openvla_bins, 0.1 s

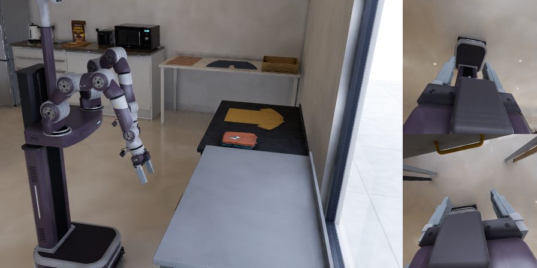R -261 200 1807, 30 91 30, -18 36 -92, 94. L -379 70 2047, -4 93 36, -18 35 -92, 66. Base. Camera 1723, 4 -93 -37

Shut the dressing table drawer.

done
